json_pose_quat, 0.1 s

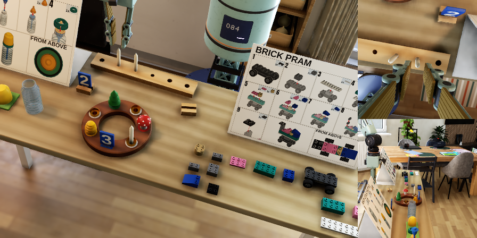R 590 -353 140, 0 0 -100, 0 -100 0, 28. Camera 1691 69 1123, -64 -10 -76, -27 96 10
{"arm": {"position": [0.590, -0.353, 0.140], "rotation": [0.001, -1.000, 0.001, -0.001], "gripper": 0.028}}

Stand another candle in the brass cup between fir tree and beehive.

{"arm": {"position": [0.590, -0.353, 0.127], "rotation": [0.000, -1.000, 0.001, 0.001]}}
